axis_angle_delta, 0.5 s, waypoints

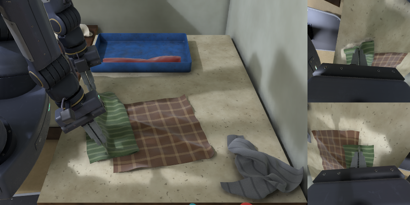R 330 -100 59, 40 -5 -92, -90 -19 -38, 2. L 297 145 63, 22 -2 -98, 97 15 21, 3. Base. Camera 398 -712 611, 9 80 -59, 99 -11 0

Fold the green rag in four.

right position: -1.9 -0.2 -3.0; rotation: -0.01 -0.98 0.19 3.7; gripper: 0.3
left position: -1.8 -0.4 -2.6; rotation: -0.72 0.18 0.67 0.7; gripper: 0.3
